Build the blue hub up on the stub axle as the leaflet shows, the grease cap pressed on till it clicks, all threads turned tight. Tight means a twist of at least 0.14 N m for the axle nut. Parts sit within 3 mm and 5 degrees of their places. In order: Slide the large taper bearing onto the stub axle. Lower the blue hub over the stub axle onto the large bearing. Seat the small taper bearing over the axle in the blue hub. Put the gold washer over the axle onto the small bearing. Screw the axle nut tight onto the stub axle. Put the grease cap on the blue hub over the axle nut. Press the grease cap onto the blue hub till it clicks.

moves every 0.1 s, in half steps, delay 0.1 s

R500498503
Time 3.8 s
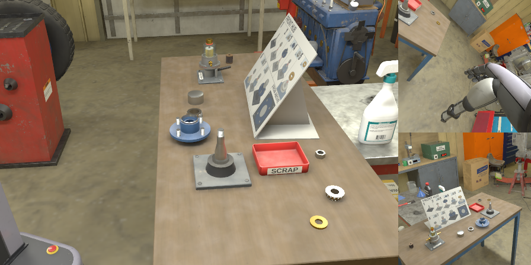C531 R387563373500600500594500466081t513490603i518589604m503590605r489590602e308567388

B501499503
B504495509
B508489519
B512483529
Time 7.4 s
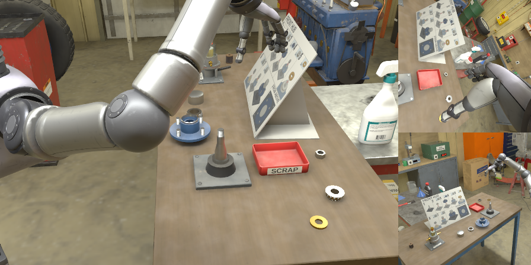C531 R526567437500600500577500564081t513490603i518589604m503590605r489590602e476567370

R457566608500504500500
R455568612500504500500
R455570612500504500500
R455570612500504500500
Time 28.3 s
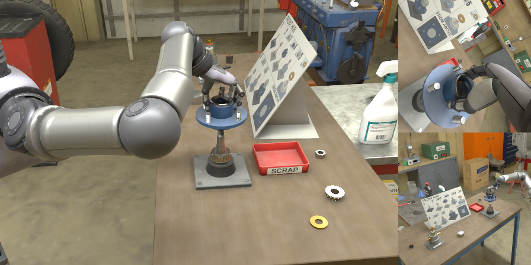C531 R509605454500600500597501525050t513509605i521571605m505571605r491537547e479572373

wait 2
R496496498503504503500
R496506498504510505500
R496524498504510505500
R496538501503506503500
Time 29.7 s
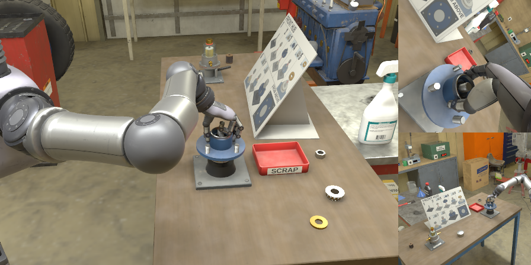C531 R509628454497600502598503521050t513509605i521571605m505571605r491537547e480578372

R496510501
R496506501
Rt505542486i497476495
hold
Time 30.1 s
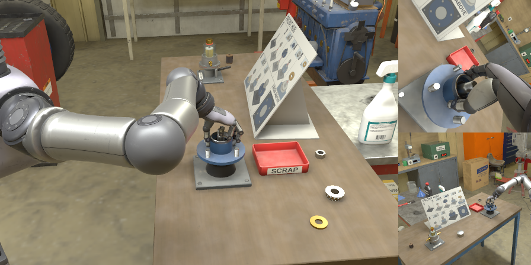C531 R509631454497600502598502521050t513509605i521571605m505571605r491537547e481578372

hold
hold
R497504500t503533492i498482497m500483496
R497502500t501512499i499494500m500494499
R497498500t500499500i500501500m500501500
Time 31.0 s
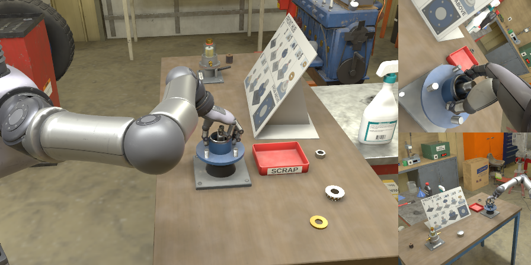C531 R509629454497600502598503521056t514505604i521574605m505574605r491537547e481578372

R502414499t499491500i500508500m500508500r501497505
R525404490t499496500i499503500m500503500r501498505
R556414480499502498500i499498500m500498500r500499505
R587448467499504498500t500503501r500500504
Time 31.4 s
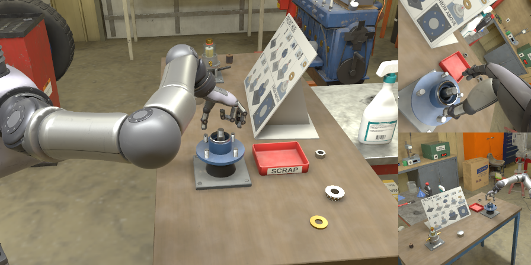C531 R511615453497600502598503521072t513496604i520581605m505581605r492534552e480575371

R609488459499506498500
R620520453499506498500
R622540453497506497500
R621548452
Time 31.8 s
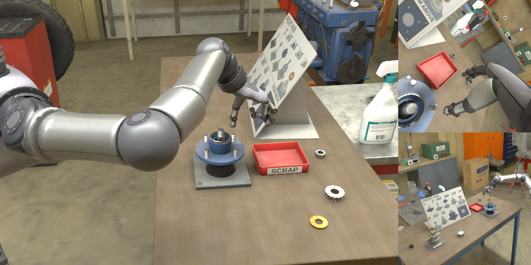C531 R529613446497600501598503518068t513499605i520580605m505580605r492534555e479576370

R618554454499504496500
R616558456499504496500
R615562457499506496500
R614564455
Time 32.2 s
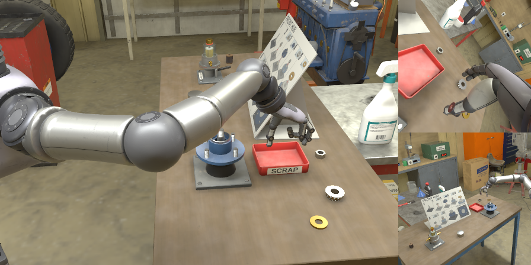C531 R549622438498600501599501516068t513499605i520580605m505580605r492534555e481577373

R611564458499506496500
R599560462
R584552470
R563540476500502497500
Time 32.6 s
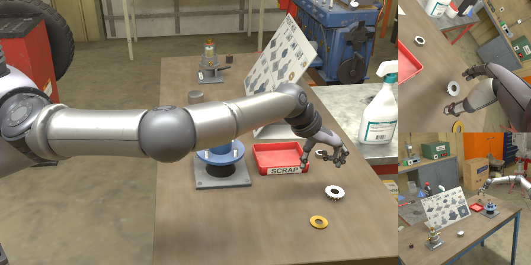C531 R568633431499600500599501513068t513499605i520580605m505580605r492534555e485579380

R544526484
R524514491
hold
hold
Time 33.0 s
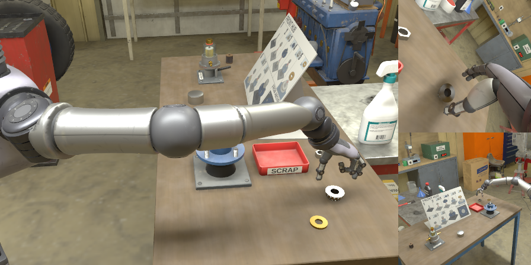C531 R575638428500600500599500512068t513499605i520580605m505580605r492534555e488582387

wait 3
R498498501
R498500501
hold
R498498501
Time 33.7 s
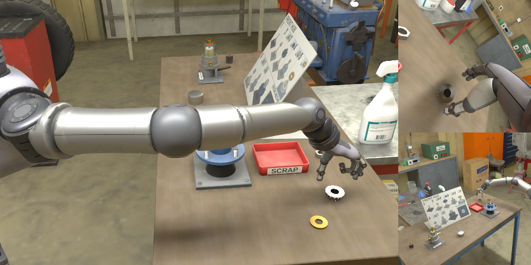C531 R576638428500600500599500512068t513499605i520580605m505580605r492534555e488582388

hold
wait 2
R498508501t500503500i500497500m500496500
R498518501t500509500i500496500m500495500
R498532501t500505500i500496500m500495500
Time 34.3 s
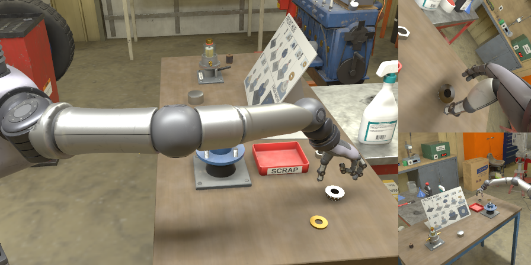C531 R576639428500600500599500512065t513500605i520578605m505578605r492534555e488582388

R500538500498500501500i500496500m500495500
R499540498t500502500i500496500m500496500
R500538500t499500500i500501500m501500500
R497532500t500509499i500496500m500496499
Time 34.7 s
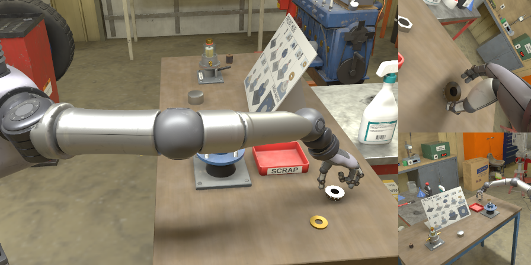C531 R576645428500600500599500512055t513505605i520573605m505572605r492534555e488584390

R497524500t500501500i500498500m500499500
R497512500t500508500i500495500m500494500
Rt500498500i500499500m500501500
Rm500501500
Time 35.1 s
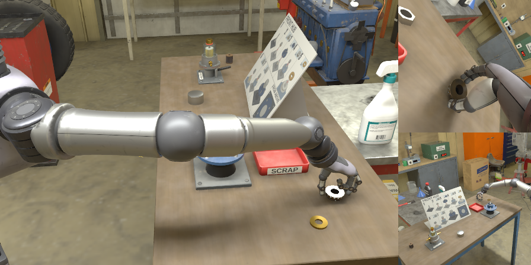C531 R576650428500600500599500512047t513511605i520571606m505569605r492534555e489586390

hold
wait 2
Rt500505500i500495500m500495500
hold
Rm500495500
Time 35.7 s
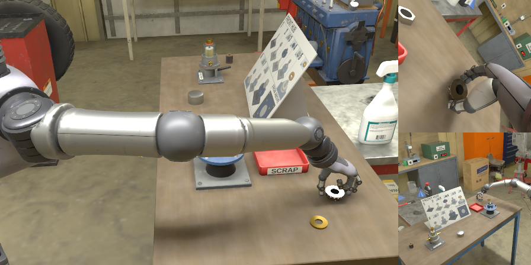C531 R576650428500600500599500512049t513509605i520570606m505570605r492534555e489586391

Rt500504500i500495500m500495500
Rt500499500i500495500m500495500
Rt500500499i500499500m500499500
Rt500507499i500498499m500498499
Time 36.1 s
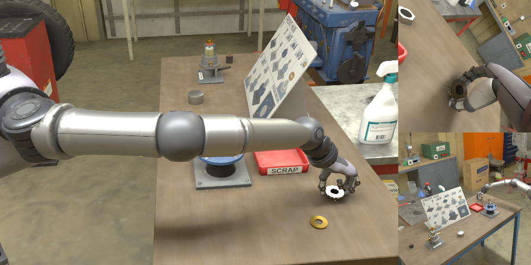C531 R576650428500600500599500512041t513511605i520564606m505564605r492534555e489586391

Rt501515498i500497499m500497499r500500497
Rt501518497i499494499m500494498
Rt501515498i499493499m500493498
Rt501515498i499491499m500491498r500500498
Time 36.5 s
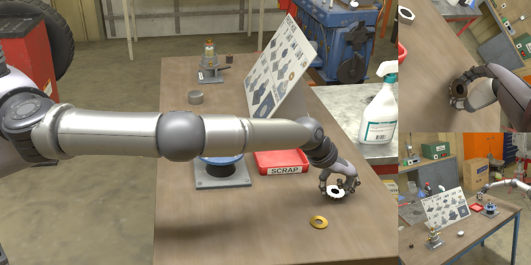C531 R576650428500600500599500512038t513514604i520565605m505565605r492534553e489586391

Rr500500498
Rr500500498
Rt501516497r500500498
hold
Rr500501498
hold
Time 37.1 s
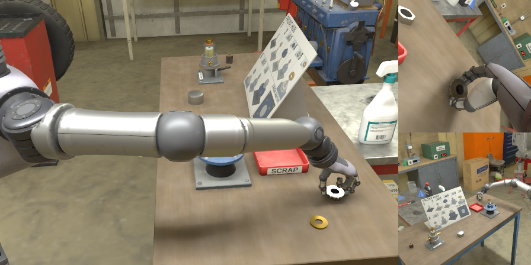C531 R576650428500600500599500512037t513514604i520564605m505564605r492535549e489586391

R496490501
R496478501r500501499
R493458504
R487440506
R466422512
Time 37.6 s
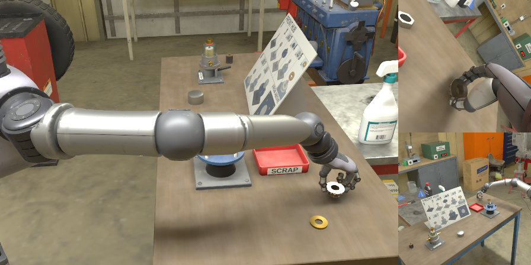C531 R576646428500600500599500512037t513514604i520564605m505564605r492536548e489585390

R444412520500498500500
R419410531500496500500e473472436
R401414538
R389422542500496500500
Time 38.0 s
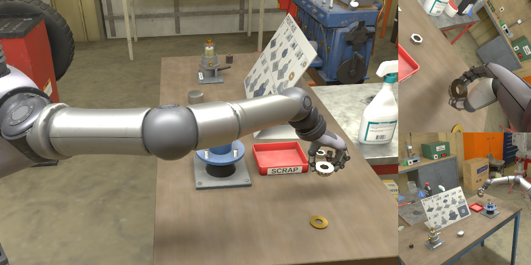C531 R566632432500600500599500513037t513514604i520564605m505564605r492536548e486579383

R385430546500496500500
R380438547500496500500
R379444548500496500500
R376448548
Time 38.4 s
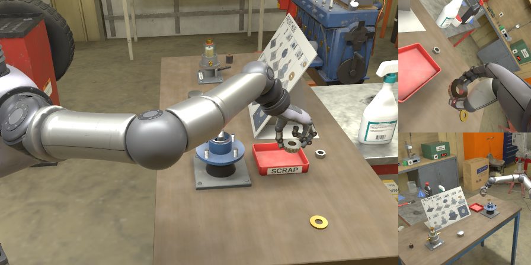C531 R548621439500600500599500515037t513514604i520564605m505564605r492536548e481577374

R376452548498496501500
R375456549498496501500
R376460548498496501500
R386464545501496502500
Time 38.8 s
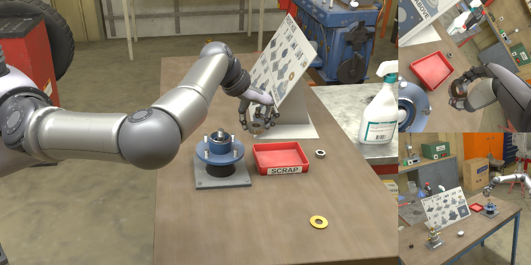C531 R527613447501600499598499517037t513514604i520564605m505564605r492536548e479575371

R403470539
R426478530
R447486521498498501500
R469492513
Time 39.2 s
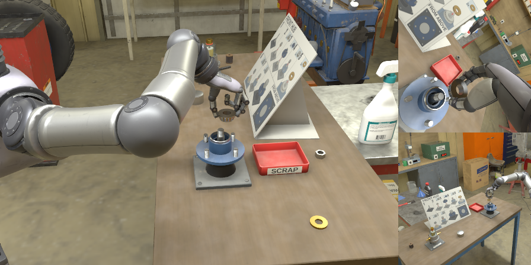C531 R512609453501600500598499519037t513514604i520564605m505564605r492536548e479571373

hold
hold
hold
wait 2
R497520500
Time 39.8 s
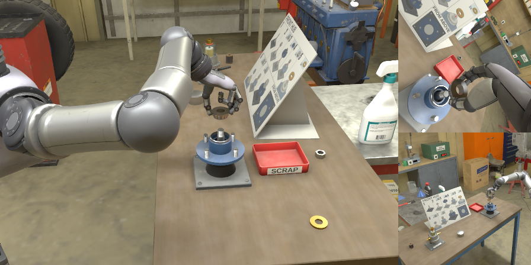C531 R509608454500600499598500519037t513514604i520564605m505564605r492536548e479570374

R497538500
R497546500
R498538501
R497532500
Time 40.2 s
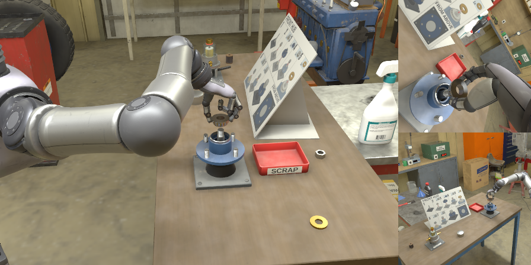C531 R509614454500600499598500519037t513514604i520564605m505564605r492536548e480571374

R497530500
R497528500
R498526501e504516499
R498522501
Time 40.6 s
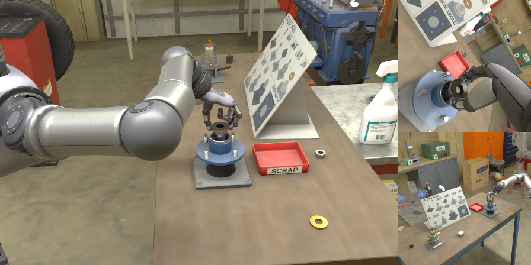C531 R509619454500600499598500519037t513514604i520564605m505564605r492536548e480573373

R498518501
R498514501
R498512501
hold
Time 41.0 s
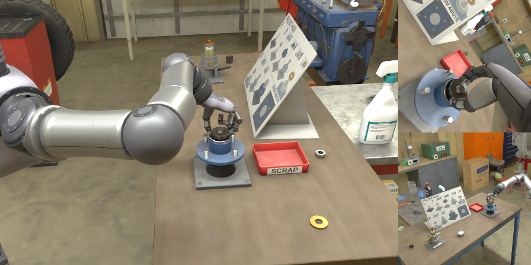C531 R509623454500600500598500519037t513514604i520564605m505564605r492536548e481575373

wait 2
Rt501512498i499494499m500494499
R498496501t500504500i500498500m500498500
R498494501t500499500i500501500m500501500
R498490501t500498500i500502500m500502500
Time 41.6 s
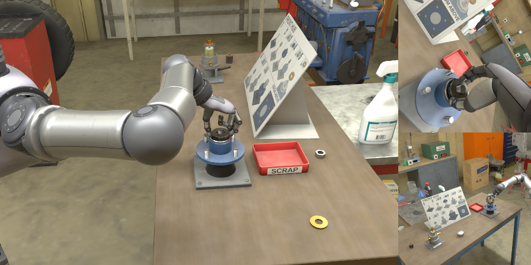C531 R509623454500600499598500519039t513513605i520564605m505564605r492536548e481575373

R498480501t500497500i500503500m500503500
R496472501t500497500i500504500m500504500
R496476501t500497500
Rt500498500r500499503
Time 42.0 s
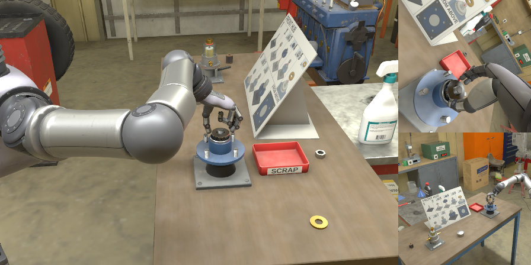C531 R509620454500600500598500519046t513510605i520568606m505568605r492536548e480574373

R498494501r500499504
Rr500499505
Rt500501500r500499505
hold
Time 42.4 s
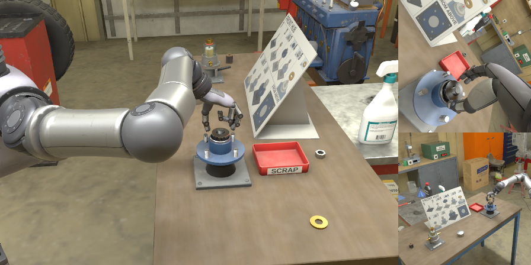C531 R509619454500600500598500519048t513508605i520569605m505569605r492535552e480574373

R498500501t500509500i500492500m500491500r500499503
R498502501t500512500i500488500m500488500
Rt500504500i499498500m500498500
R498504501t500501500i500497500m500497500
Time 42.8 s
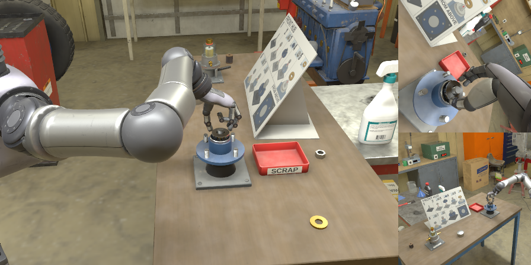C531 R509619454500600499598500519032t513517605i520561606m505561606r492533556e480574373

R498504501t500499500i500498500
R498504501t500507499i500493499m500494499r500500499
R498506501t500503500i500496500m500497500r500501500
R498510501t500504499m500498499
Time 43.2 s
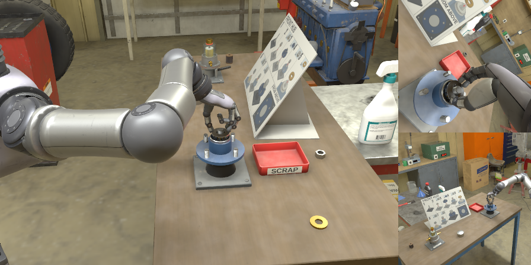C531 R509620454500600499598500519027t513519604i520558605m505559605r492533555e480574373

R498514501t500508498i499496499m500495498r500500499
R498516501t500501500i500501500m500499500r500499500
R498516501501500502500i500501500m500501501
Rt500501500i500499500m500500501
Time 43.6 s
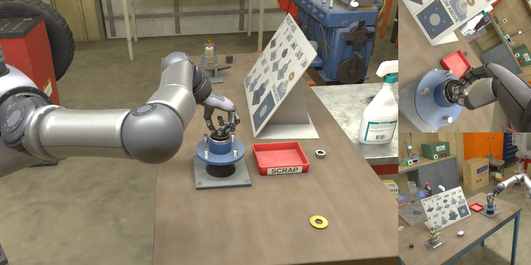C531 R509622454500600500598500519019t513524603i520556605m505555604r492533555e481575373

Rt500505499i500497499m500498499r500500498
Rt500504499i500498499m500499499
Rt500501500i500499500r500500497
R497502500t500498501i500498501m500501501
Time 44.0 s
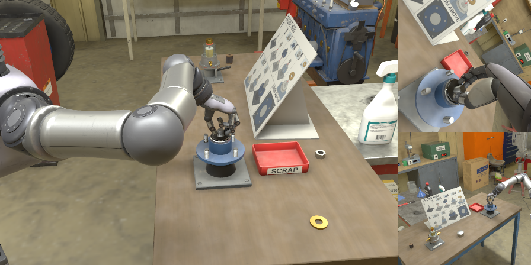C531 R509623454500600500598500519016t513526603i520555604m505554604r492533554e481575373

R497500500
R497482500t500497501i500501500m500502501
R500460497t500495501i500504500m500504501r500501502
R514434486t500493500i500507500m500506500r500501503
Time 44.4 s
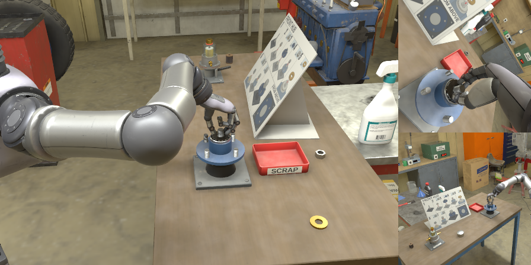C531 R509622454500600500598500519019t513523604i520555605m505556605r492533552e480575373

R533426470500502500500m500505500
R558452444500504500500r500500502
R581486425
R595522411499504498500
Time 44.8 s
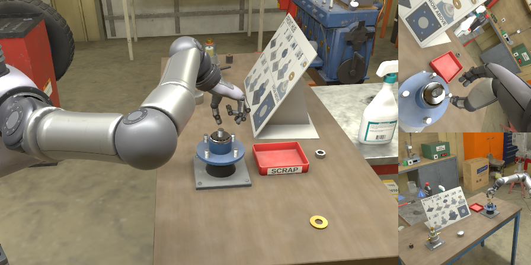C531 R515612448500600500598500518032t513517604i520561605m505562605r492534555e478575370

R598542408499504498500
R597554410499506498500
R594560412
R592566414500504500500
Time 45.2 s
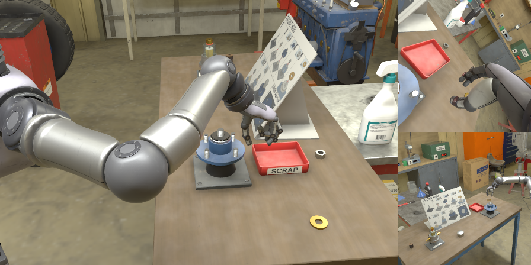C531 R532619433500600500599500516032t513517604i520561605m505562605r492534556e475583362

R590568415499504498500
R590570415499504498500
R587570417499506498500
R578564425
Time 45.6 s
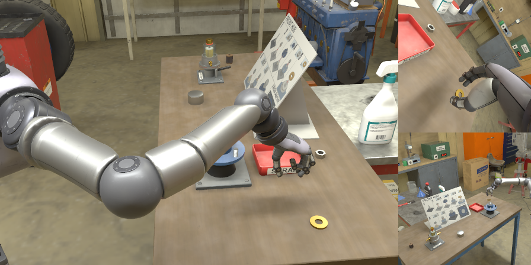C531 R548630418499600500599501514032t513517604i520561605m505562605r492534556e473588359

R566556438
R550542454500502497500
R534528469
R519516482
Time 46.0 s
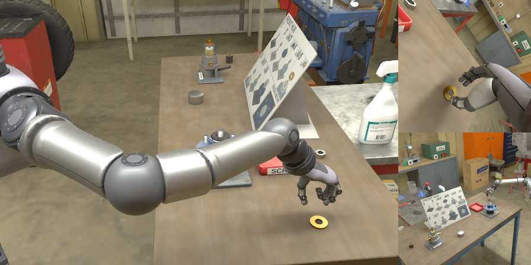C531 R559640408500600500599500512032t513517604i520561605m505562605r492534556e474588361

hold
hold
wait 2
Rt500497501i500504501m500497498
Rt500489502i498513502m499486489
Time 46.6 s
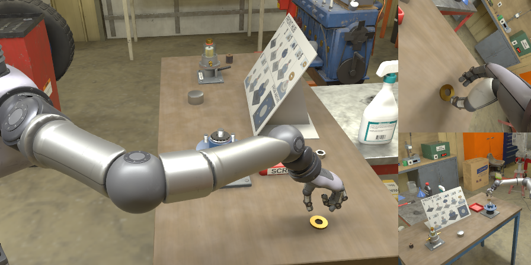C531 R561641406500600500599500512032t513517604i520562605m505562605r492534556e475588362

Rt500480501i496522500m499476473
Rt500477498i495522497m500480465
Rt500483497i494515496m501489470
Rm501498487
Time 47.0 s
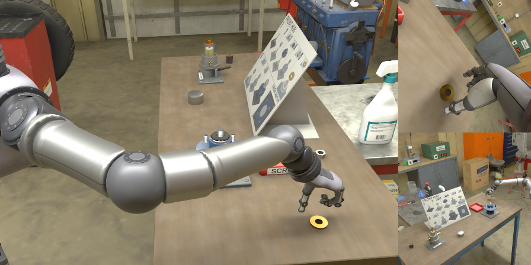C531 R561641406500600500599500512052t512496605i516584605m504538574r492534556e475588362

Ri498503499m500499494
Rm500500497
hold
hold
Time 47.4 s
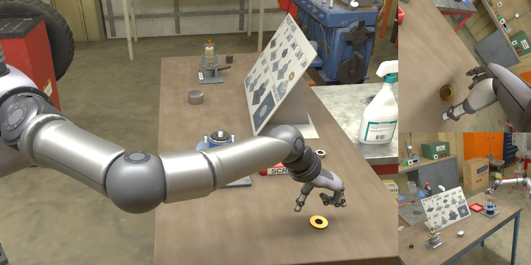C531 R561641406500600500599500512060t512490603i513590604m505537563r492534556e475588362

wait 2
R500514503500500503500t500506501i500492501
R504528505t501511498i500486495
R504536505500500503500t500515493i500484490
R503534503t500514487i500489487
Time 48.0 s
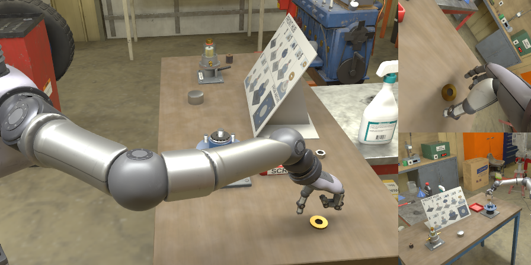C531 R561644406499600500599501512046t513498603i513577603m505537563r492534556e476587362

R498528501t500508496i500499501m500500499
R497526500t500499498i500500497
R497524500t500501497i500499498
R498522501t500502499i501495497r500500499
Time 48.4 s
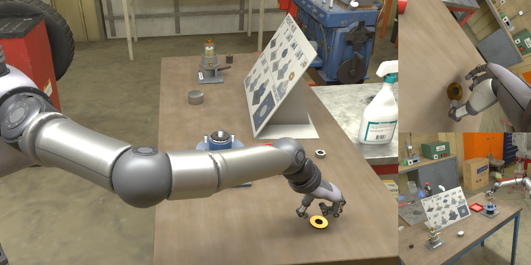C531 R561649406499600500599501512034t513507596i513571596m505537562r492534556e477587364

R498520501t500500497i500499497r499500500
R498518501t500501499i500500499r499500500
R498514501t500503500i500497499m500500499r500500499
R498512501t500500499i500500499m500500501r501500500
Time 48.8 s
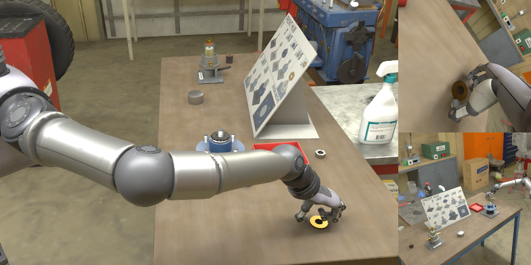C531 R561653407499600500599501512032t513509593i513569592m505537562r491534555e477587365

R498510501t500501499i500499500m500500501
R498508501t500499498i500502499
Rt498500498
hold
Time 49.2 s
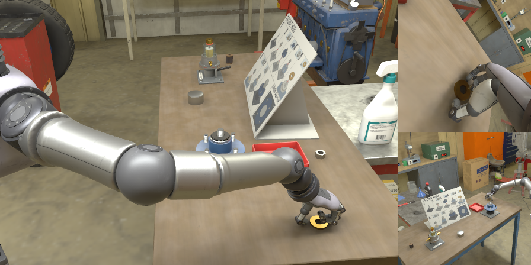C531 R561655407499600500599501511031t513509591i513568591m505537563r492534555e478587365

Rt499500499
hold
Rt501500500
Ri499501501
Rt501505500i500495501
Rt501505500
R497502500
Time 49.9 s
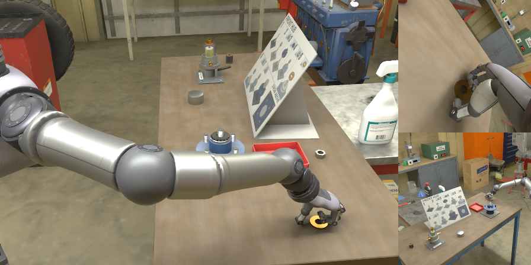C531 R561655407499600500599501512028t513512591i513567591m505537563r492534555e478587366

Rt501504500i501495500
Ri501495500
R497500500i501495500
Rt500498500i500499500
